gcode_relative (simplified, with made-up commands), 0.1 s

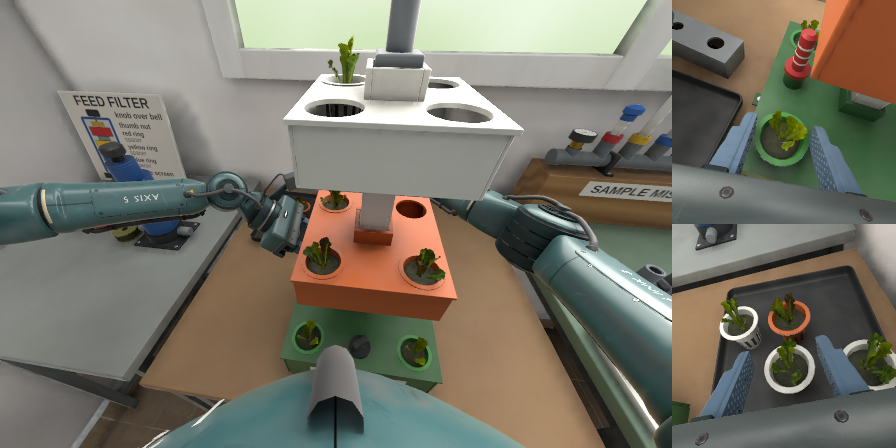R 622 34 81, 11 80 -59, 99 -13 0, 61. L 437 24 106, -3 -77 -64, -100 4 0, 52. Base. Head 0 42. Camera 113 0 467, 74 0 -67, 0 -100 0

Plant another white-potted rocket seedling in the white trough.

T1 G91 G1 X-0.2 Y-0.6 Z-4.4
T2 G91 G1 X-0.1 Y-0.3 Z-5.2 A0.0 B0.0 C0.0 S50.3
